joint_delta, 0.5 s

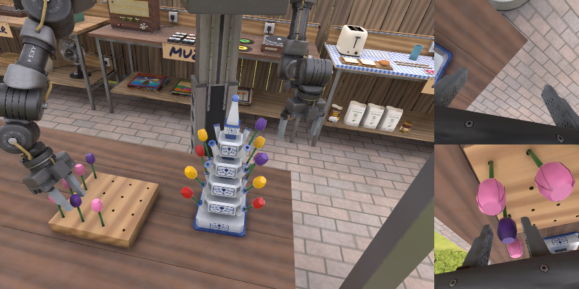R joints 53 53 -106 42 -24 37 36, 495 -559 125, 24 39 -89, -87 49 -3, 43. L joints 10 -3 -20 104 0 -114 20, 440 125 222, 0 0 -100, 0 100 0, 110. Torso joints 934. Camera 1062 -361 691, -76 26 -59, 27 96 7

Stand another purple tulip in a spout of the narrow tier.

R491487500477506510500479 L500500500499500500500500
